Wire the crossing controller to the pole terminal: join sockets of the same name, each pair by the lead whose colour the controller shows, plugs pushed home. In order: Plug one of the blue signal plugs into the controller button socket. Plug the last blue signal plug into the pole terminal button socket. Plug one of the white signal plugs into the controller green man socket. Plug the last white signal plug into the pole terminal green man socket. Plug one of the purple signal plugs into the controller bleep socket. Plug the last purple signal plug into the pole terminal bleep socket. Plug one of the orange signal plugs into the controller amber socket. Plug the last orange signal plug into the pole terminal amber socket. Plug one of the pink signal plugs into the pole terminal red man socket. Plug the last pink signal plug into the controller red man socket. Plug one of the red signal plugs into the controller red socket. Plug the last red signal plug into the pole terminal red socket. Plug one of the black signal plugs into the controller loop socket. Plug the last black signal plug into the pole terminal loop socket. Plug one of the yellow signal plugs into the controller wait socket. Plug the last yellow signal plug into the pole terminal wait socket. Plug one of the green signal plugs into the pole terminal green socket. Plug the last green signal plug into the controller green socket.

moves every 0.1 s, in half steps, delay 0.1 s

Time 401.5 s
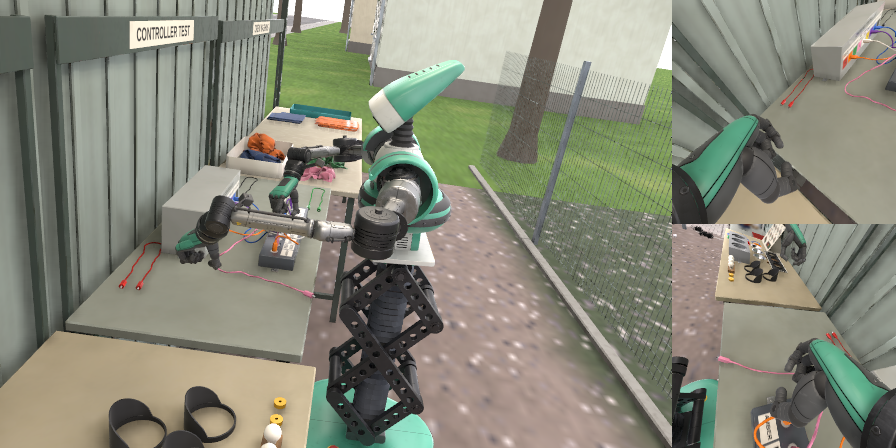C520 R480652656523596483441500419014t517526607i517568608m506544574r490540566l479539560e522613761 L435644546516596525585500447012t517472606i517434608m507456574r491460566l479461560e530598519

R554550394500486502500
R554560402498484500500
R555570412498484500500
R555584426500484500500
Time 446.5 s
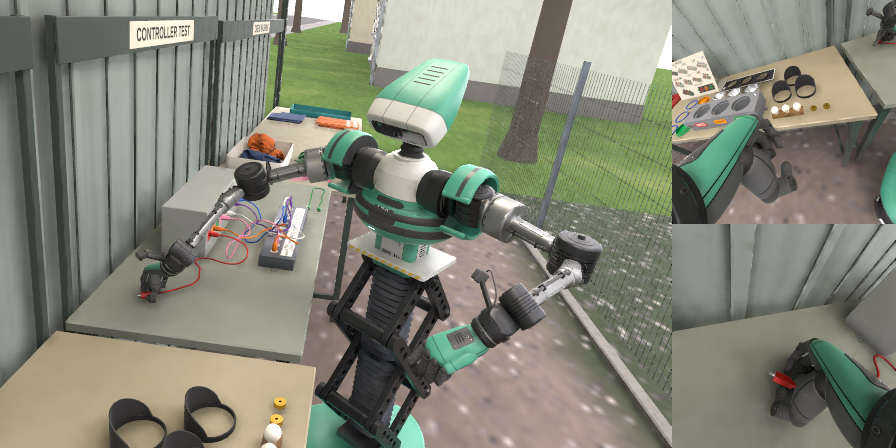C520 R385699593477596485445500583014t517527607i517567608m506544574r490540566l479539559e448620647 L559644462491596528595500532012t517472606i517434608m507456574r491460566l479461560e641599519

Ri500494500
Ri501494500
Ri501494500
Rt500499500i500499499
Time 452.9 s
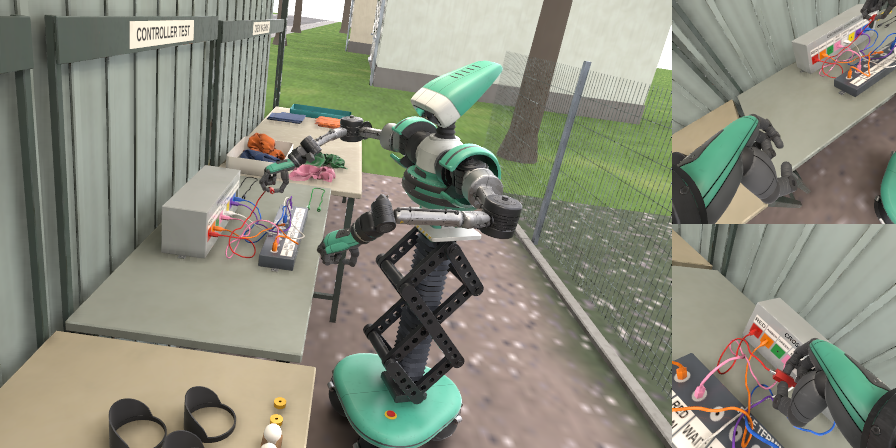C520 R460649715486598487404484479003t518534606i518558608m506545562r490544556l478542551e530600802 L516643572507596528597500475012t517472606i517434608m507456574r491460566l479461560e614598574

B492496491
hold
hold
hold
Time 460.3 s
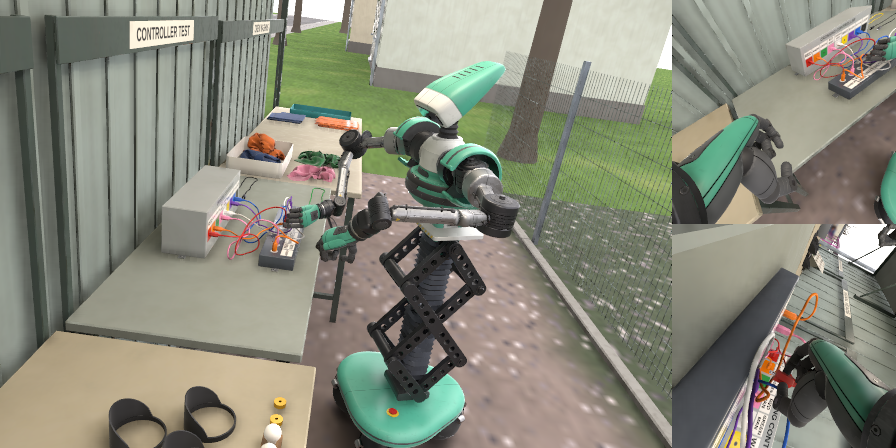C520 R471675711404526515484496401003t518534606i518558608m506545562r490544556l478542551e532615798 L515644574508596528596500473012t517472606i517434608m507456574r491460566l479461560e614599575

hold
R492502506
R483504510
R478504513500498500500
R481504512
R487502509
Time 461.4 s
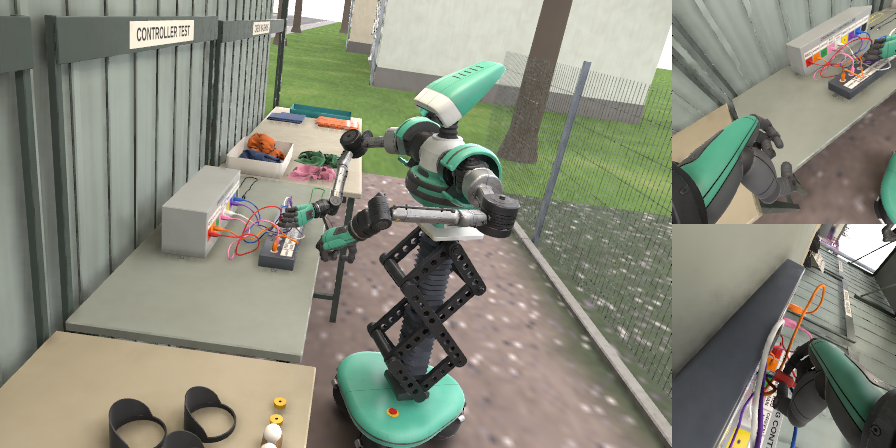C520 R467676714404525514485496401003t518534606i518558608m506545562r490544556l478542551e532615799 L515644574508596528596500473012t517472606i517434608m507456574r491460566l479461560e614599575

R502504500500500498500
R502508499501500496500
R502512499501500494500
R502514499503500495500
R502514500503500497500
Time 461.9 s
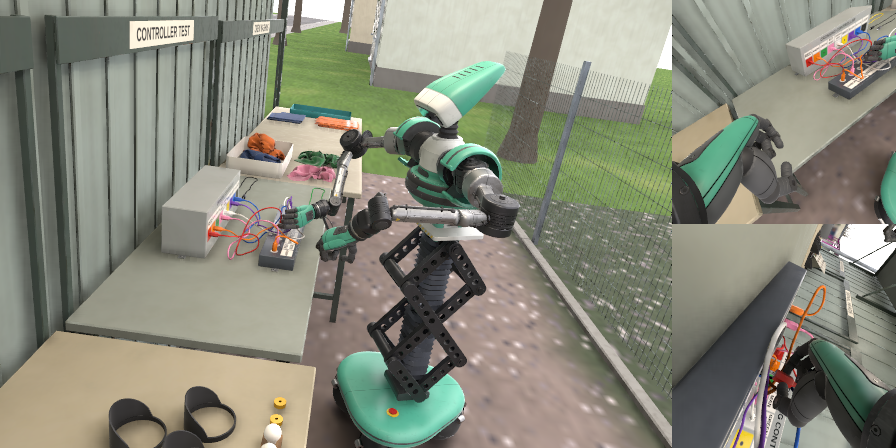C520 R467678714405528514485497401003t518534606i518558608m506545562r490544556l478542551e532615799 L515644574508596528596500473012t517472606i517434608m507456574r491460566l479461560e614599575

R500510500
R500508500500500498500
R500508500
R502510500
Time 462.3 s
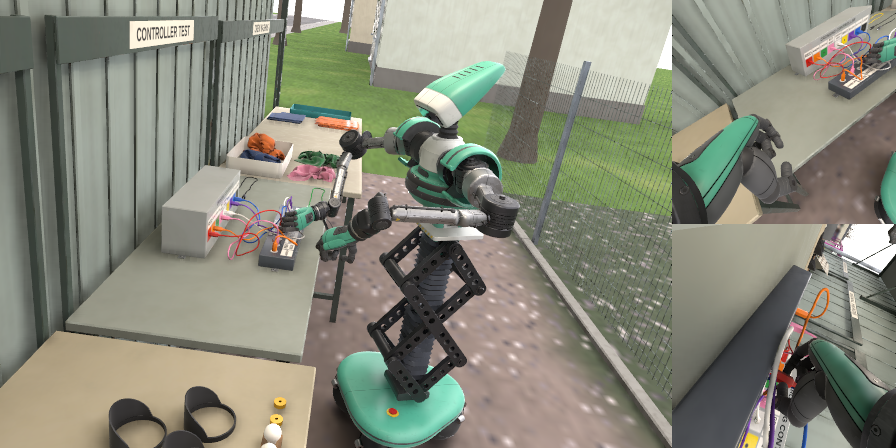C520 R467680714405529514485499401003t518534606i518558608m506545562r490544556l478542551e532616798 L515644574508596528596500473012t517472606i517434608m507456574r491460566l479461560e614599575

R504510501t502513493i503486492
R504512501t502516491i503483490
R503514503t503518489i504481488
R503514503t504521487i505479486
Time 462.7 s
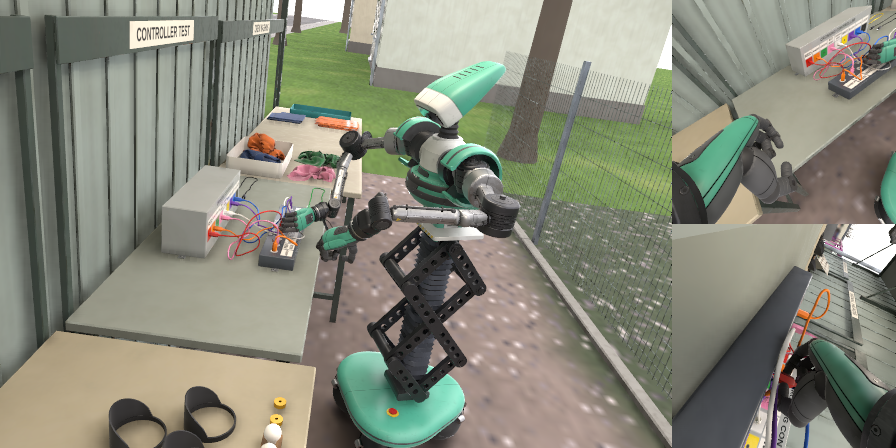C520 R467681713405529514485499401003t516534606i518558608m506545562r490544556l478542551e532616798 L515644574508596528596500473012t517472606i517434608m507456574r491460566l479461560e614599575

Rt505523485i505477484
Rt506524484i506476482
Rt506524484
hold
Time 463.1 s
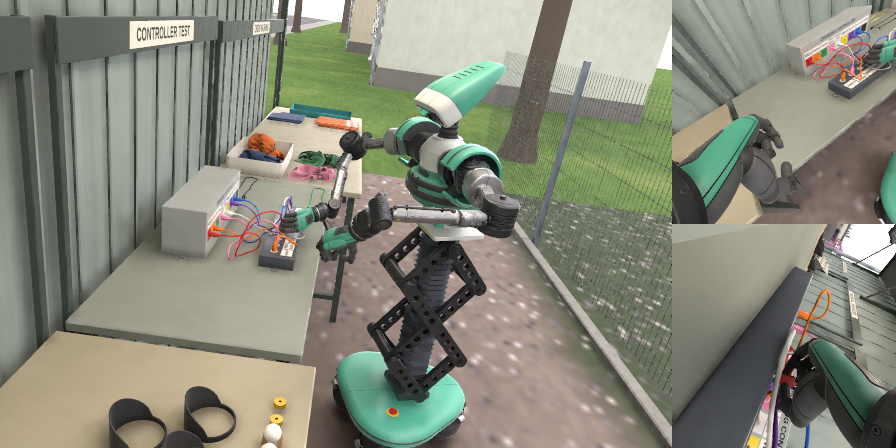C520 R467681713405529514485498401002t515535605i518557607m506545562r490544556l478542551e531616798 L515644574508596528596500473012t517472606i517434608m507456574r491460566l479461560e614599575

R503506505i506475482
R501502504
R500496502e496492499
R499492498
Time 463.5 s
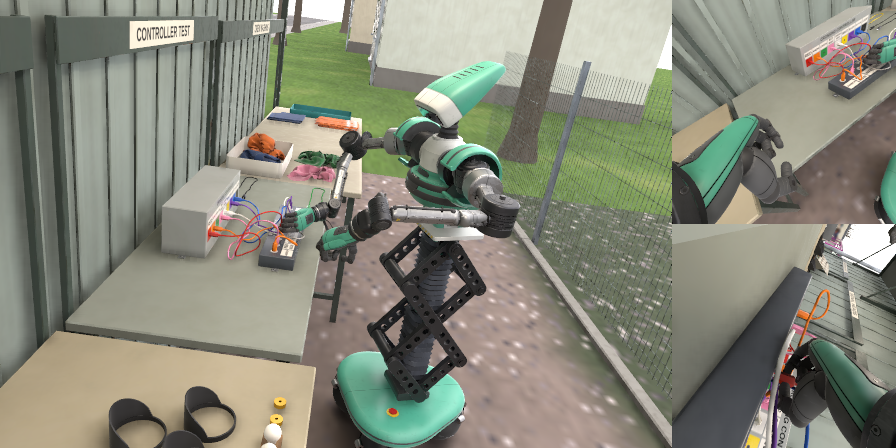C520 R467681713406530514485499401001t515535606i518558608m506545562r490544556l478542551e532616798 L515644574508596528596500473012t517472606i517434608m507456574r491460566l479461560e614599575

R500496494
R500502494t504521487i505478486
R500508498t504517490i504481489m500501498r500500499l500501499
R500508500t503513493i503485492
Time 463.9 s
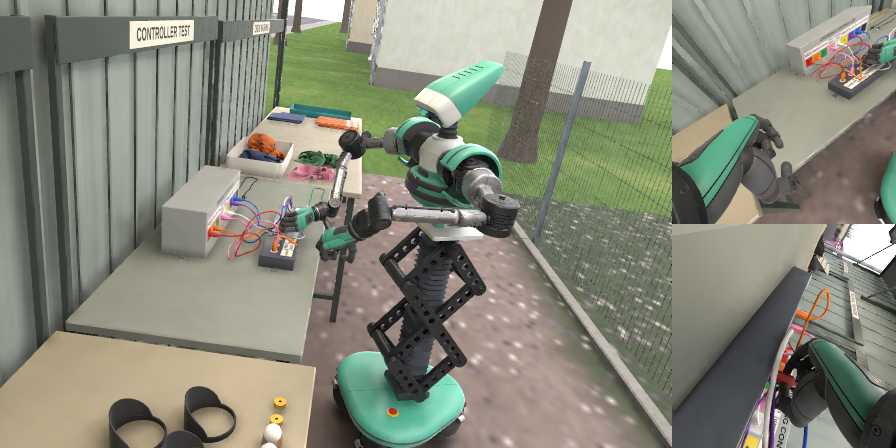C520 R467681713406530514485499401002t516535606i518557608m506545562r490544556l478542551e531616797 L515644574508596528596500473012t517472606i517434608m507456574r491460566l479461560e614599575

R503510503m500500499
R503514503t504516491i504482490m500499501l500499500
Rt504519489i504480488
Rt505521487i505478485r500500501
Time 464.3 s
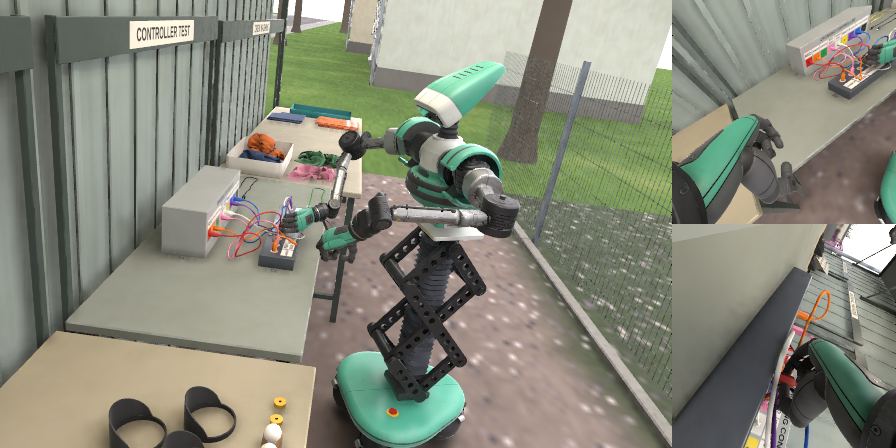C520 R467681712405529514485498401002t515534606i518557608m506546561r490544555l478543550e531616797 L515644574508596528596500473012t517472606i517434608m507456574r491460566l479461560e614599575

Rt506523485i505477483m500500501l501500501
Rt507525483i506475481
hold
R503508505
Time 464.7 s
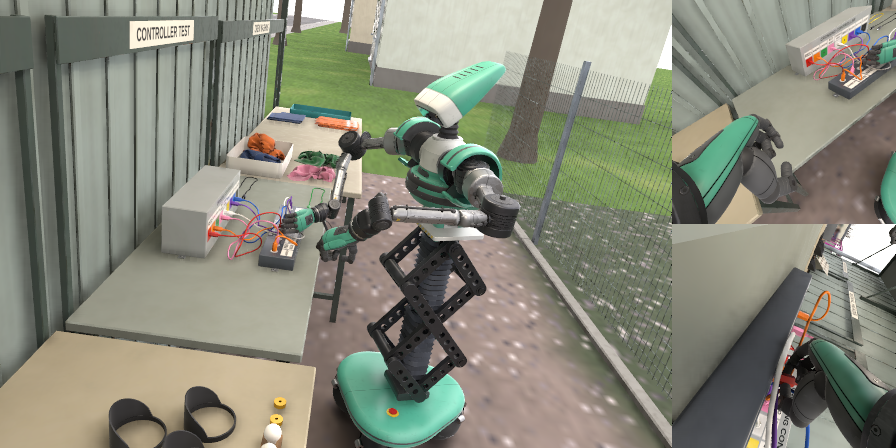C520 R467681712405529514485498401001t514535606i519557608m506545562r490544556l478542551e531616797 L515644574508596528596500473012t517472606i517434608m507456574r491460566l479461560e614599575

R501504504
R501498504
R499492504
R502490507
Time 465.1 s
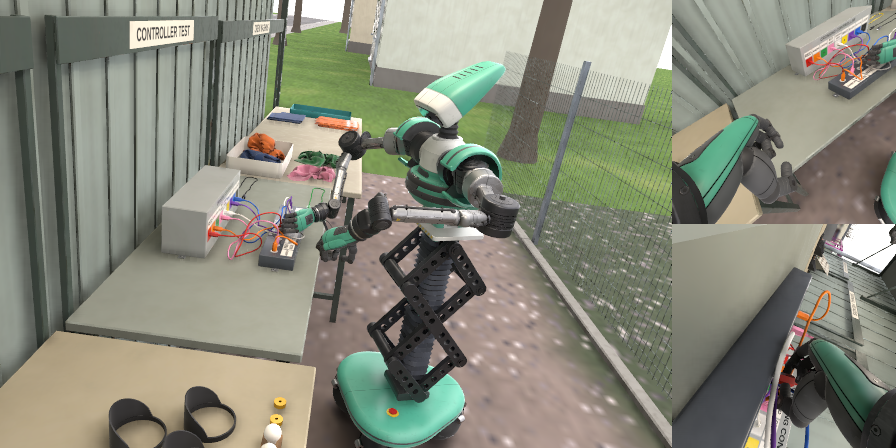C520 R467681712406530514485499401001t515535606i519557608m506545562r490544556l478542551e531616797 L515644574508596528596500473012t517472606i517434608m507456574r491460566l479461560e614599575

R506494510t506521487i505478485m500500499r500500499l500500499
R506502508t505517491i504482489m500501498r500501498l500501499
R503506505t504512493i503486492
R501508502t504512493m501500500
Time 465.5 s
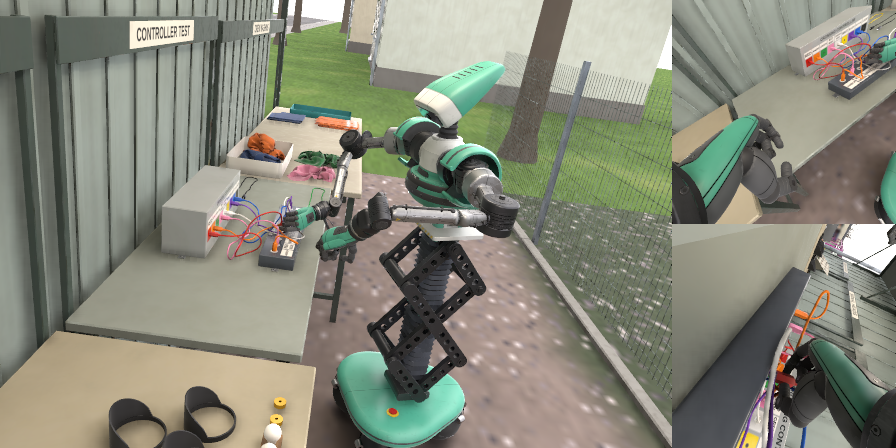C520 R468680714406530514485499401002t515535606i518557608m506546562r490544555l478542550e532615799 L515644574508596528596500473012t517472606i517434608m507456574r491460566l479461560e614599575

R502510500t503513493m500499501r500499500l500499501
R502510500
R504512501t504516491i504483490m500500501r500499501
R503512503t505519489i504481488
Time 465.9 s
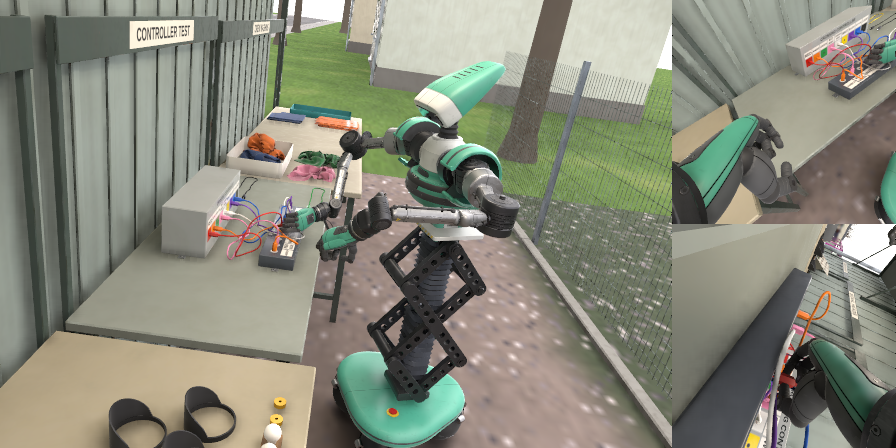C520 R468681714405529514485499401002t515534606i518557608m506545562r490543555l478542550e532616798 L515644574508596528596500473012t517472606i517434608m507456574r491460566l479461560e614599575

Rt506521487i505479486l501500500
Rt506523485i505477483
Rt507525483i506475481
Rt507525483
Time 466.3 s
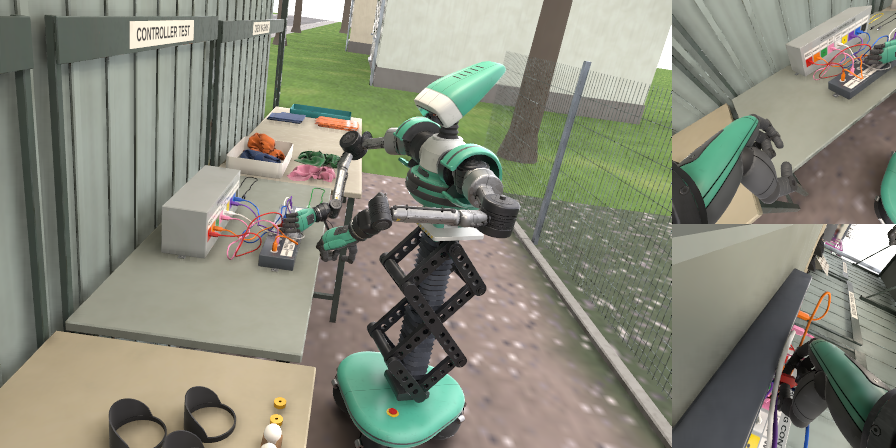C520 R468681714405529514485498401002t514535606i518557608m507545562r490543556l478542551e532616798 L515644574508596528596500473012t517472606i517434608m507456574r491460566l479461560e614599575

R501508504
R501504502
R500496502
R496490501
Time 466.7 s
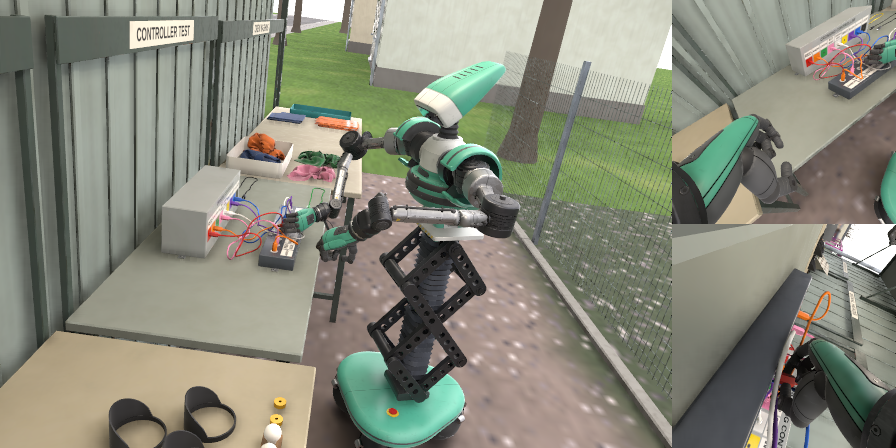C520 R468681714406530514485499401001t514535606i518557608m507545562r490543556l478542551e532616798 L515644574508596528596500473012t517472606i517434608m507456574r491460566l479461560e614599575

R492490500
R488494497t506521487i505478485
R488502497t505517491i504482489m500500498r499501499l500501499
R495506497t504512494i503485492e494498492
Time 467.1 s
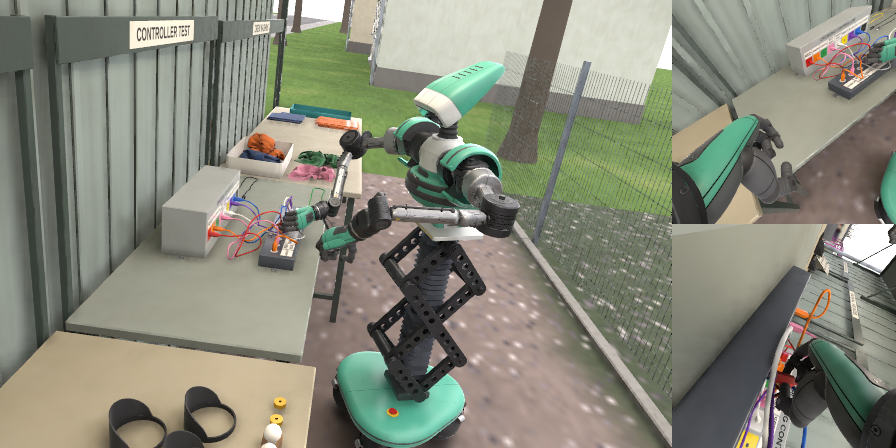C520 R467680714406529514485499401002t515535606i518557608m507545562r490543556l478542551e531616798 L515644574508596528596500473012t517472606i517434608m507456574r491460566l479461560e614599575

R500510498i503486492m499500500
R502508500m500500501l500499500
R501510502
R503510505t503515492i503484491m500500501r500500501l501499501
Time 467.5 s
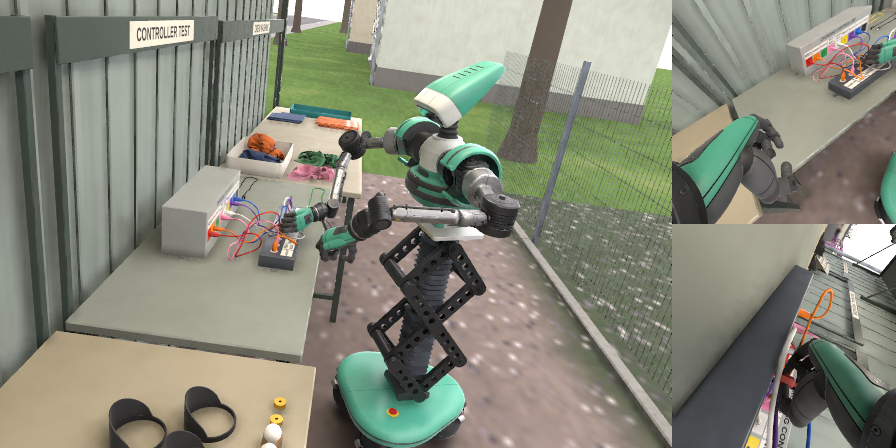C520 R466681713405529514485499401003t516534607i518557608m506545561r489544555l478543550e531616797 L515644574508596528596500473012t517472606i517434608m507456574r491460566l479461560e614599575

R503510505t504518490i504482489
Rt505520487i505480486
Rt505523485i505478484
Rt506525484i506476482
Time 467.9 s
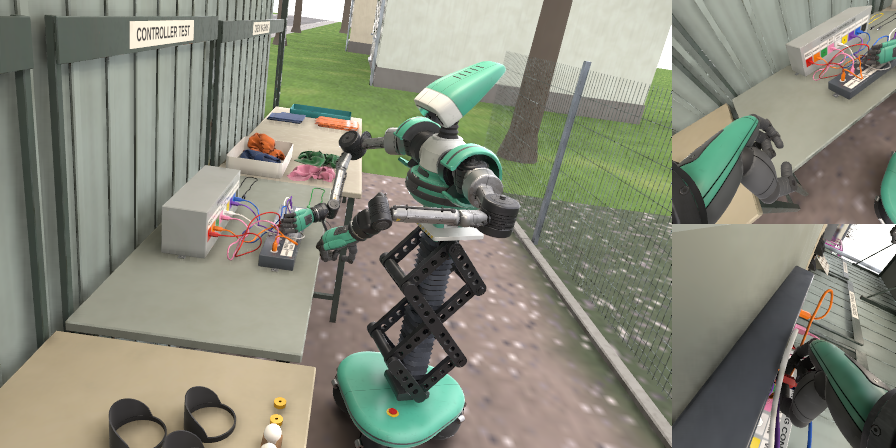C520 R466682713405529514485499401002t515534606i518557608m506546562r490544556l478542551e531616797 L515644574508596528596500473012t517472606i517434608m507456574r491460566l479461560e614599575

Rt506526483i506475481
R503510505
R503514505
R502520507
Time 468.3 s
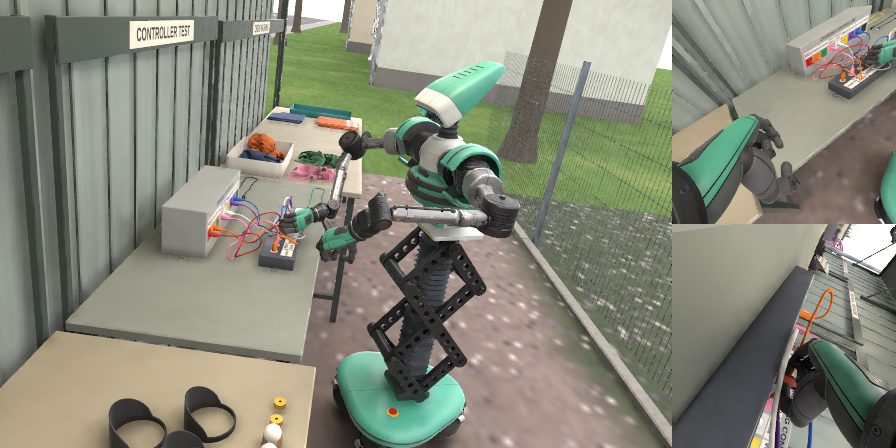C520 R466682713405529514485498401002t515535606i518557608m506546562r490544556l478542551e531616797 L515644574508596528596500473012t517472606i517434608m507456574r491460566l479461560e614599575

R504526509
R503530511
R503532513
R503530513
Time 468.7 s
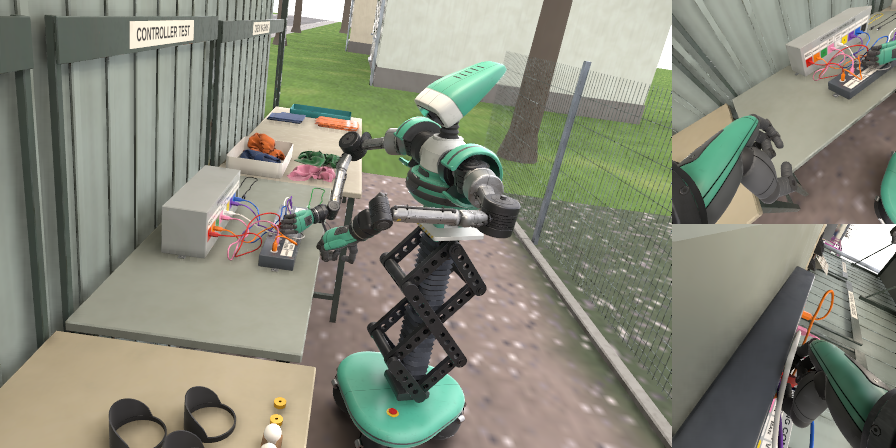C520 R466683713405528514485498401000t512536605i518558608m506546562r490544556l478542551e531617796 L515644574508596528596500473012t517472606i517434608m507456574r491460566l479461560e614599575

hold
hold
R503510505
R502494500
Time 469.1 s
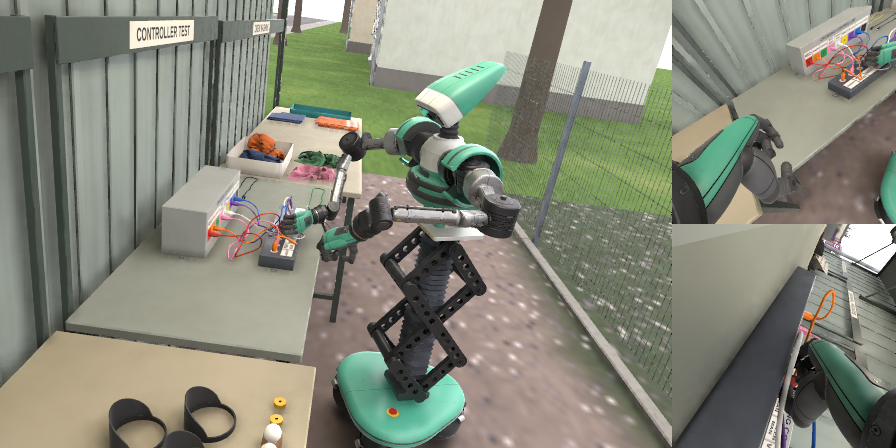C520 R467683713405529514485498401000t511537605i518558608m506546562r490544556l478542551e531617796 L515644574508596528596500473012t517472606i517434608m507456574r491460566l479461560e614599575

R500488502
R498486501
R500484502
R502484500t507522486i505475482
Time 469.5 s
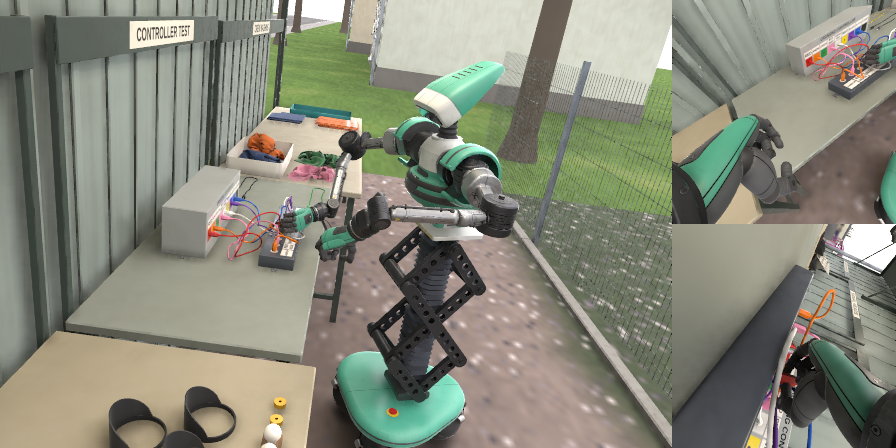C520 R466681713406530514485499401001t513536605i519557608m506546562r490544556l478542551e531616798 L515644575508596528596500473012t517472606i517434608m507456574r491460566l479461560e614599575

R500484500t507519489i505479486m500500499r500500499l500501499
R500486500t506515492i503482489m500500498r500501498e498488501
R500486502t506511495i503486492m500500499r500500499
R500482502t505512494
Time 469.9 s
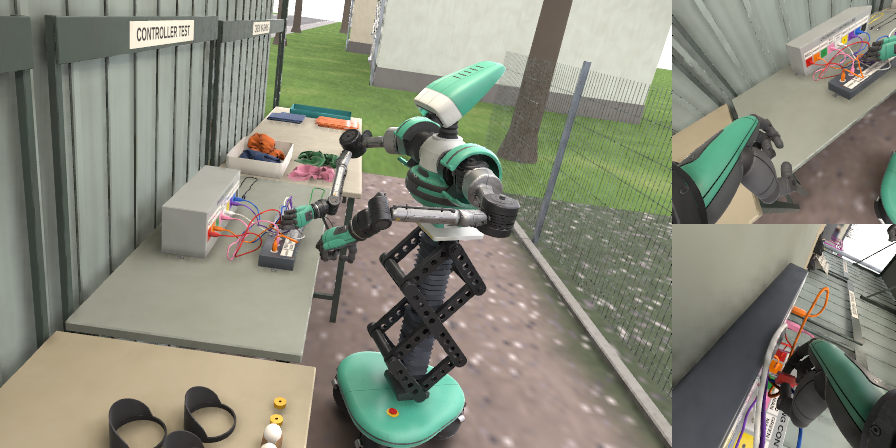C520 R466678713405529514485499401002t514535606i518557609m506546561r490544555l478543550e531614798 L515644574508596528596500473012t517472606i517434608m507456574r491460566l479461560e614598575

R500472502m500500501l501500501
R500456500
R498444500
R500440502
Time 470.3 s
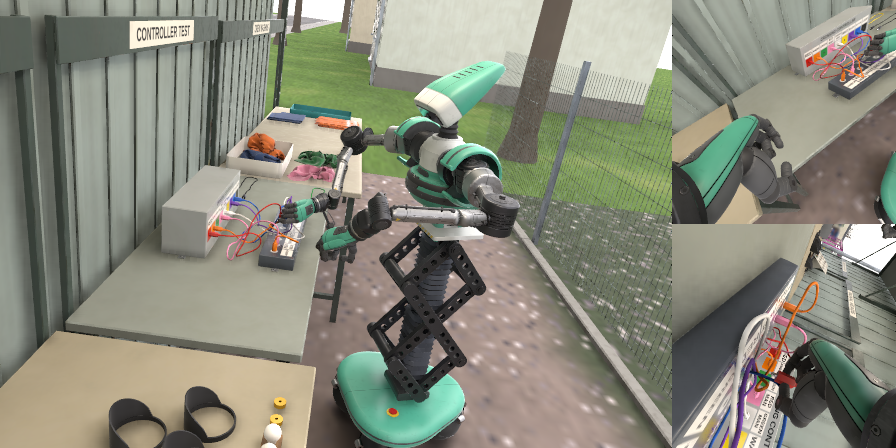C520 R466669713406530514485499401002t515534606i518557609m506546562r490544555l478543550e532610801 L515644574508596528596500473012t517472606i517434608m507456574r491460566l479461560e614599575

R500448500
R500462500
R500480500
hold
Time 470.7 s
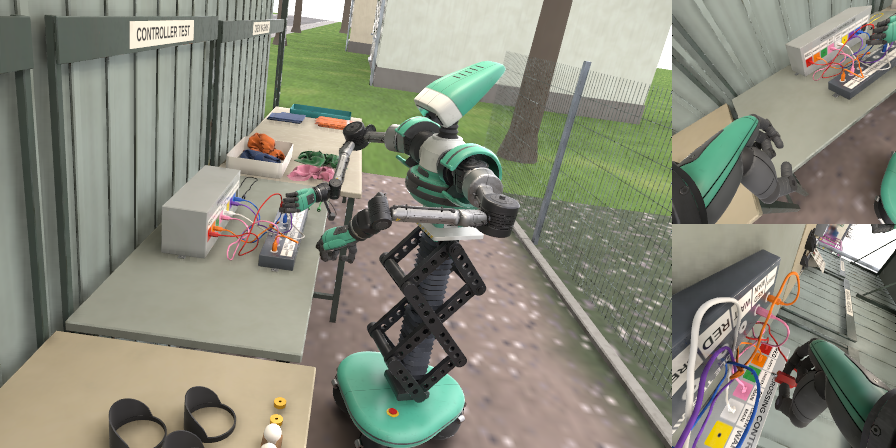C520 R466662713406530514485499401002t515534606i518557609m506546562r490544555l478543550e534607804 L515644574508596528596500473012t517472606i517434608m507456574r491460566l479461560e614599575

hold
hold
R506506500498502501500e495500495
R514512502497504503500
R526520503495508505500
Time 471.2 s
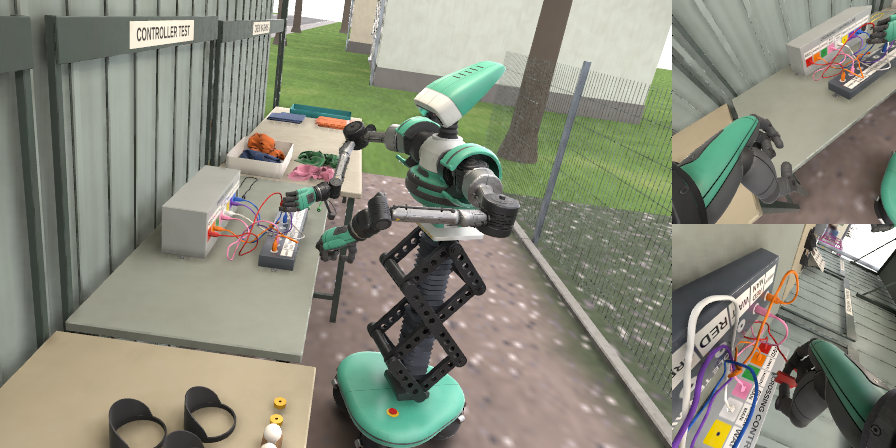C520 R467662713406530514484498401002t515534606i518557609m506546562r490544555l478543550e534607804 L515644574508596528596500473012t517472606i517434608m507456574r491460566l479461560e614599575

R534530503493510504500
R532536502493510504500
R522542502495508505500
R508546502497506503500
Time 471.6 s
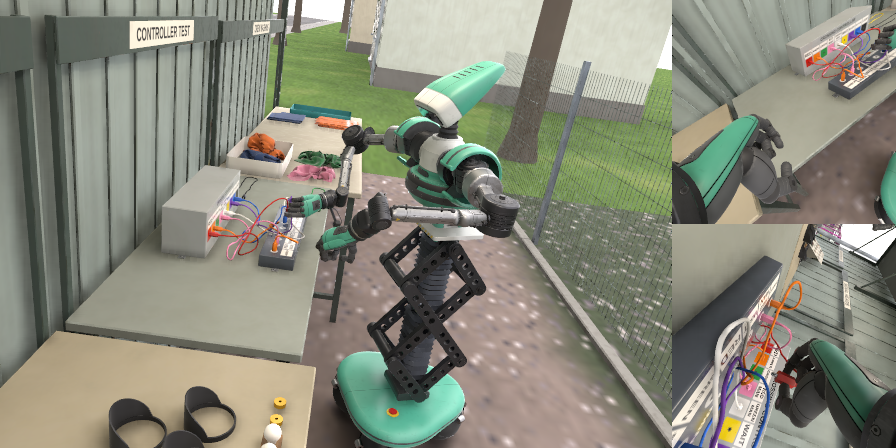C520 R473668714406527520478493403002t515534606i518557609m506546562r490544555l478543550e533613801 L515644574508596528596500473012t517472606i517434608m507456574r491460566l479461560e614599575

R495544503
R476530504e491506485
R461516507
R461510507t504514493i503484491m500500501r500500501l500499500
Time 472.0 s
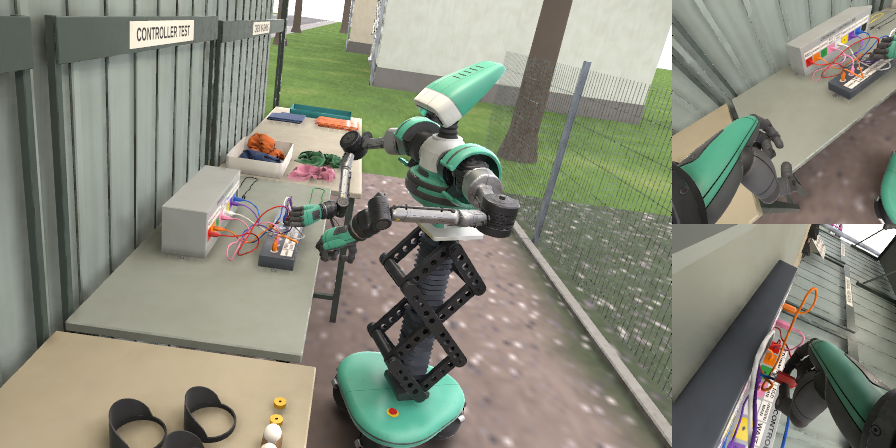C520 R472676715406526521476492403002t515534606i518557609m506546562r490544555l478543550e532616798 L515644574508596528596500473012t517472606i517434608m507456574r491460566l479461560e614599575

R470512505t504513494i503486492
R483514502
R491516502t504513493
R498518500
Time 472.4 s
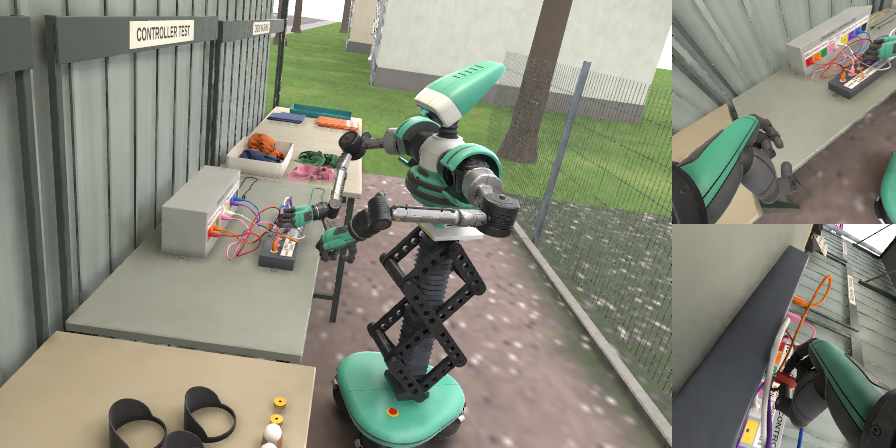C520 R465678716406526521476492403003t515534606i518557609m506546563r490544556l478542551e531617797 L515644574508596528596500473012t517472606i517434608m507456574r491460566l479461560e614598575

R501516496
R502510490
R500504484
R501502480t504514493i503485491
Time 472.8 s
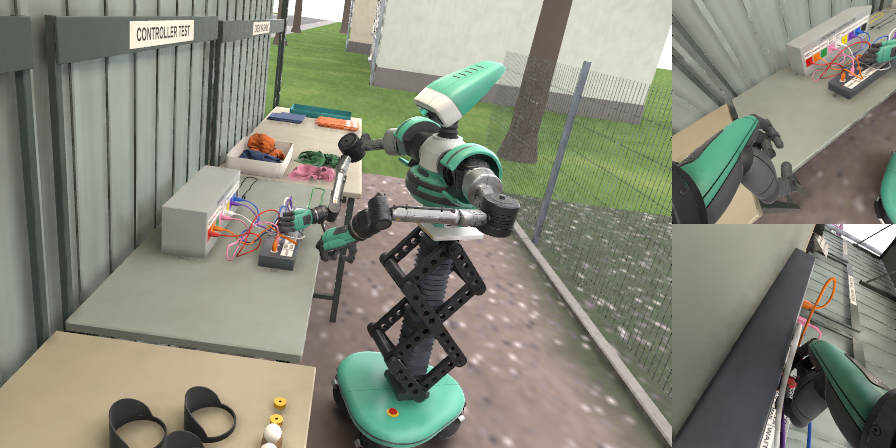C520 R465681715406526521476492403003t515534606i518557609m506546563r490544556l478542551e531618795 L515644574508596528596500473012t517472606i517434608m507456574r491460566l479461560e614598575

R502502476t505517491i504482489
R501502473t505520489i504480487
R501502473t506522487i505478485
R502500476t506524484i505477482e488500481
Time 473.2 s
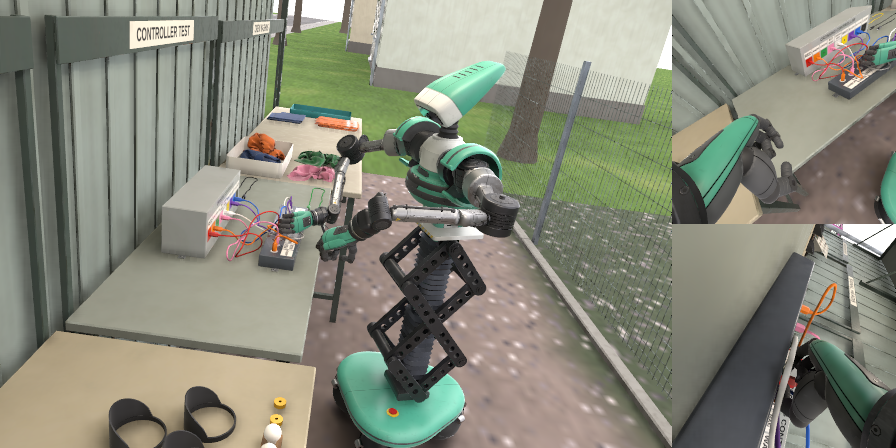C520 R465681710406526521476492403002t514534606i519557609m506546563r490544556l478542551e529620792 L515644574508596528596500473012t517472606i517434608m507456574r491460566l479461560e614598575

R503494480t508526482i506475480
R507482496
R513472514t508524485i505477482
R516474533t507522487i505478484
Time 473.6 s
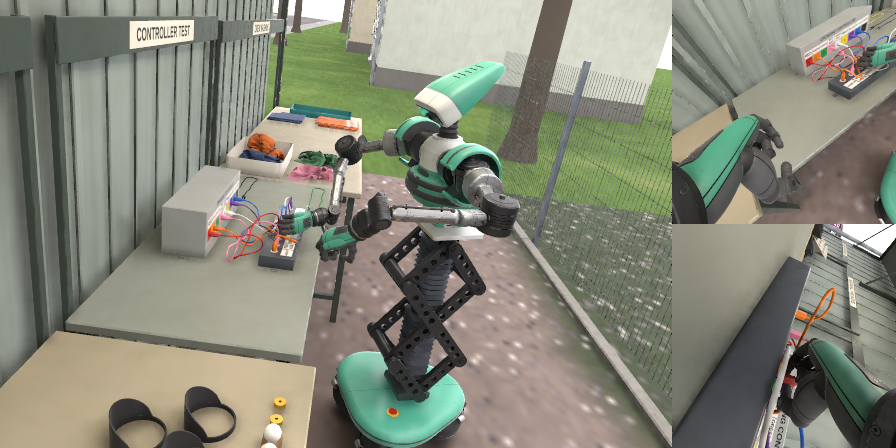C520 R466680707406526521476492403001t513535606i519556609m506546563r490544556l478542551e527619790 L515644574508596528596500473012t517472606i517434608m507456574r491460566l479461560e614598575

R521482540t506518490i504482488m500500498r500500499l500501499
R518492536t506514493i503485491
R512494524t506513494i503486492m500500499
Rt505513493m500500501l501500501
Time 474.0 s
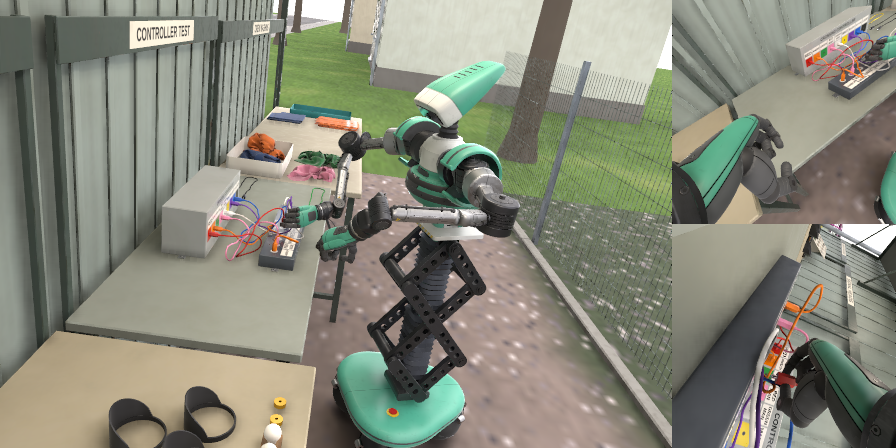C520 R470676714406526521476492403002t514534607i518556609m506546561r490544555l477542550e532616798 L515644574508596528596500473012t517472606i517434608m507456574r491460566l479461560e614598575

hold
R500500500
hold
hold
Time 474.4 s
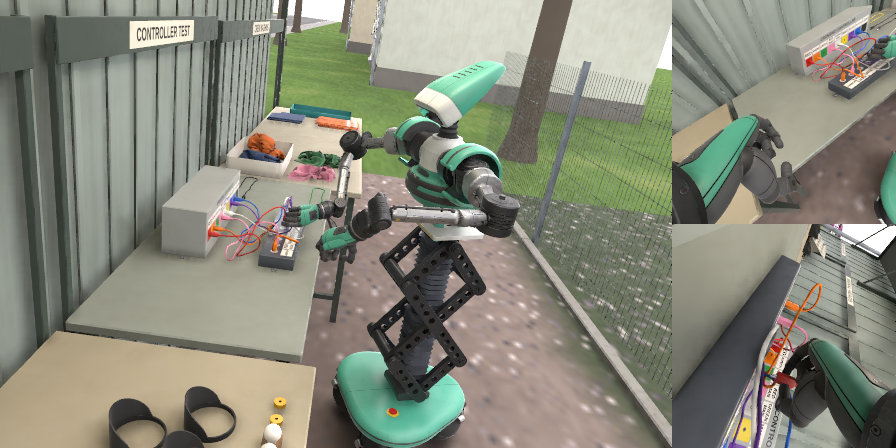C520 R470676715406526521476492403003t514534607i518556609m506546562r490544555l478542551e532616798 L515644574508596528596500473012t517472606i517434608m507456574r491460566l479461560e614598575

R494502499
R488504497
R486506497
R486506497
R492504498
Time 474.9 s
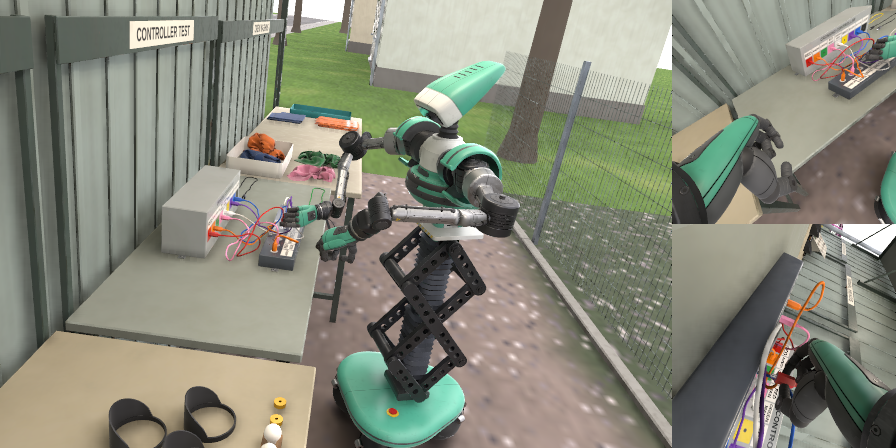C520 R468677715406526521476492403003t514534607i518556609m506546562r490544555l478542551e531617797 L515644574508596528596500473012t517472606i517434608m507456574r491460566l479461560e614598575

hold
hold
hold
R500504500497500497500
R500510500493502496500
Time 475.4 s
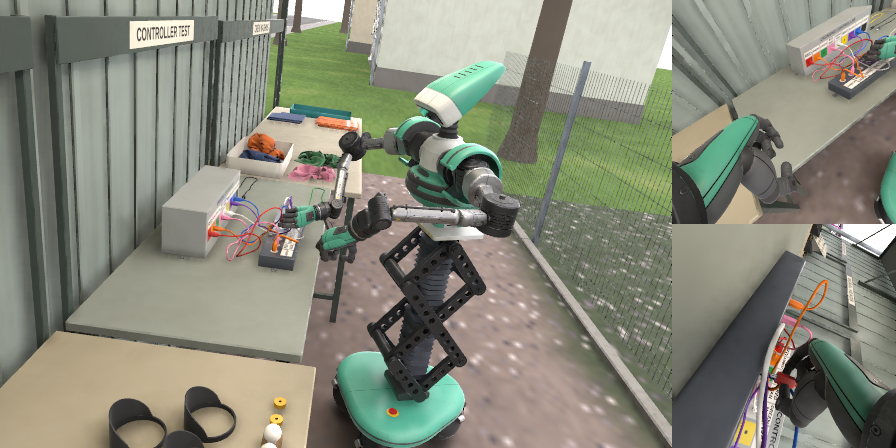C520 R467677714406526521476492403003t514534607i518556609m506546562r490544555l478542551e531617797 L515644574508596528596500473012t517472606i517434608m507456574r491460566l479461560e614598575

R500514500491502496500
R500516498488502497500
R500514500e496504493
R500512500
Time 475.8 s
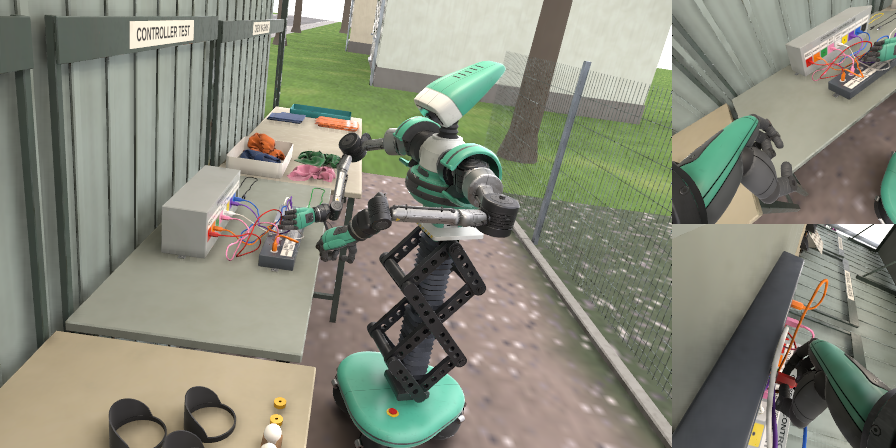C520 R467680714407530520475486404003t514534607i518556609m506546562r490544555l478542551e531618796 L515644574508596528596500473012t517472606i517434608m507456574r491460566l479461560e614598575

R500508500
R502510500
R504512501t504516491i504483489r500500501
R505514503t504519489i504481487
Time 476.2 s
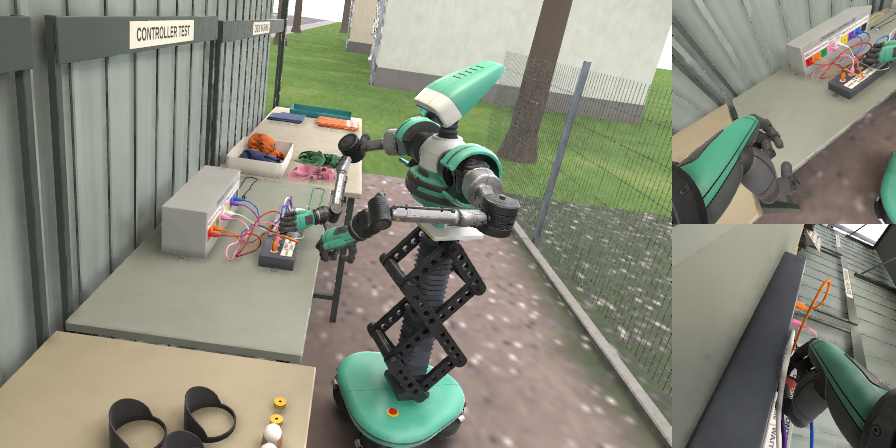C520 R467682714407530520475485404002t514534607i518557609m506546562r490544555l478542551e531619795 L515644574508596528596500473012t517472606i517434608m507456574r491460566l479461560e614599575

R503512503500500498500t505521487i505479485
Rt506523485i505477482
Rt507525483i506475480
Ri506474479
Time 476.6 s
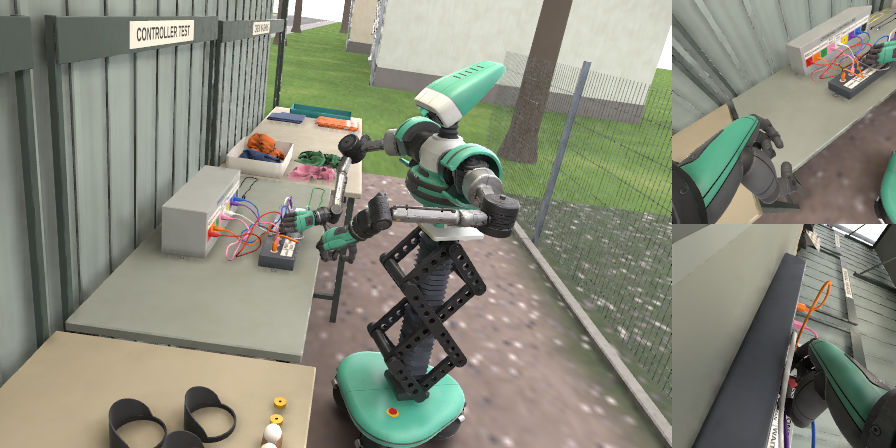C520 R467682714407530520475485404001t513535606i518557609m506546562r490544556l478542551e531619795 L515644574508596528596500473012t517472606i517434608m507456574r491460566l479461560e614599575

hold
R505512505i506474479
R504514507
R504520509
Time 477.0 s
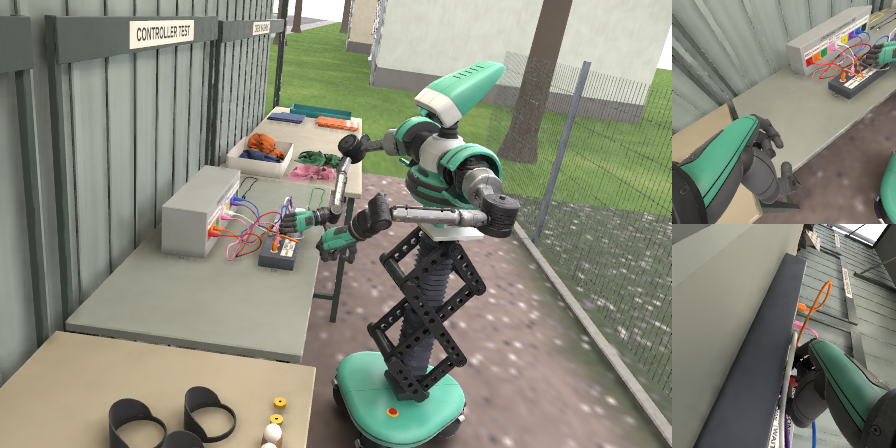C520 R467683714407530520475485405001t512536605i519557609m506546562r490544556l478542551e531620795 L515644574508596528596500473012t517472606i517434608m507456574r491460566l479461560e614599575

R506526510
R506528510
R505530512
R507530512
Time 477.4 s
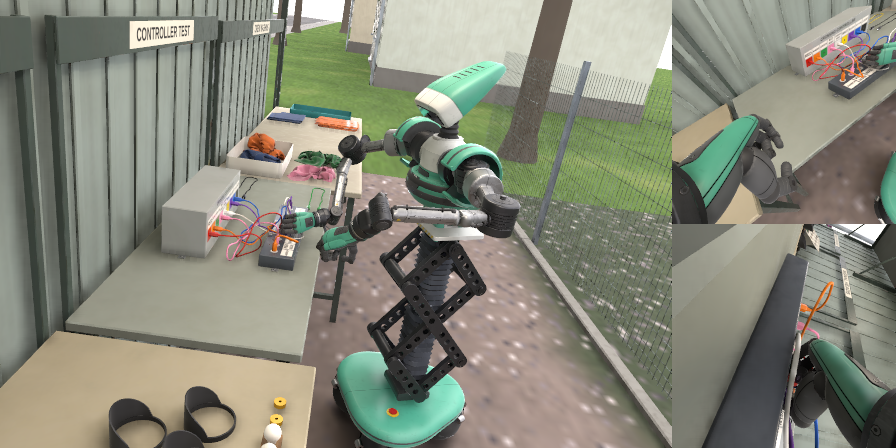C520 R467684714407530520475484405000t511537604i518558609m506546562r490544556l478542551e531620794 L515644574508596528596500473012t517472606i517434608m507456574r491460566l479461560e614598575

hold
hold
R506524510t511521487i507473479
R503510505t511518490i506476482m500499502r500499501l501499501
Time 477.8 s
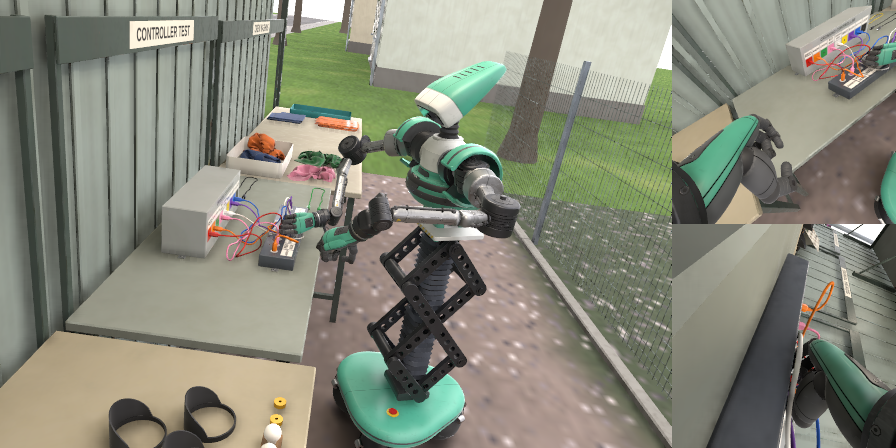C520 R467684714407530520475484405000t510538603i518559609m506546562r490544556l478542551e531621794 L515644574508596528596500473012t517472606i517434608m507456574r491460566l479461560e614599575

R500496500t508507497i503488491m500498506r500500503l501498503
R500494500t506494502i500503497m500499507r500496506l500499505
Rt505491503i499508499m500498508r500498505l500499505
Rt505490503i498508499m500500507l500499503
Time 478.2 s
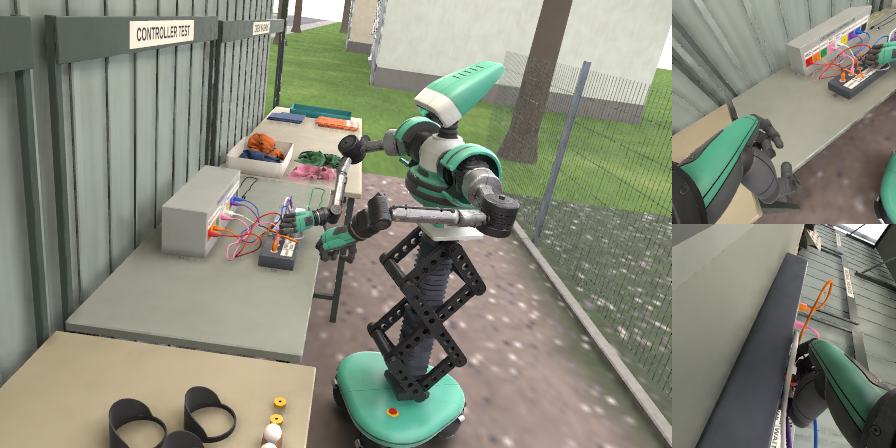C520 R467683714407531520474485405003t514534605i519560608m506544568r490541561l478541555e531620795 L515644575508596528596500473012t517472606i517434608m507456574r491460566l479461560e614599575

R500498500i498506500m500500506r500500502l500500502
R500496502507500504500t501498500i499501500r500500502l500500502
R499494504515498508500t500504499i500497500r500499504l501499503
R500492502518496511500t500506499i501495500m500501500r500500503
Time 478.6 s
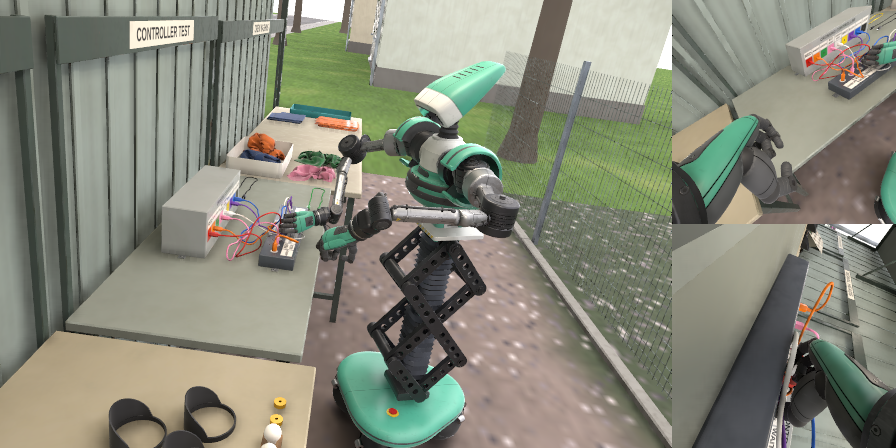C520 R467682714406527521475489404013t518527607i517566608m506543575r490540564l478540559e531620795 L515644574508596528596500473012t517472606i517434608m507456574r491460566l479461560e614599575

R500492502516496510500i501495500
R501496502511498507500i501495500e495494495
Ri500495500
Rt500501500i499500500
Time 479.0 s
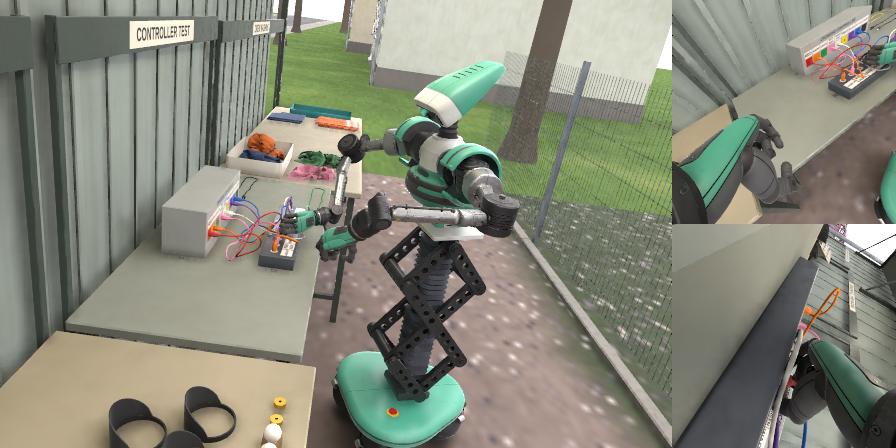C520 R467681714405521521477496403005t518532606i518560608m506544574r490540566l479539560e530619794 L515644574508596528596500473012t517472606i517434608m507456574r491460566l479461560e614598575

R500500500t500502500
Rt500503498i501494497r500500499l500500499
Rt501513493i503484491m500499497r500500497l500500498
Rt503521487i505478485m500500497l501500497
